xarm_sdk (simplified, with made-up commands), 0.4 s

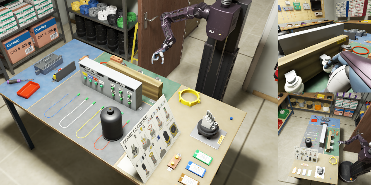R 452 -266 170, 58 42 -69, 59 -80 2, 40, tips 12 3 104, 13 75 106, 6 36 62, -8 34 55, -18 33 50. Base. Camera 1737 542 1331, -57 -43 -70, -61 80 0
arm.set_servo_cartesian([451.6, -265.5, 169.8, 178.8, -46.0, 37.4])
arm.set_gripper_position(420)
arm.move_thumb(12.3, 3.3, 104.4)
arm.move_index(13.0, 75.2, 105.5)
arm.move_middle(5.6, 36.2, 61.8)
arm.move_ring(-8.4, 34.1, 55.4)
arm.move_little(-17.8, 33.5, 49.7)
base.move(0.0, 0.0, 0.0)

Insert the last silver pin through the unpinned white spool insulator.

finish()
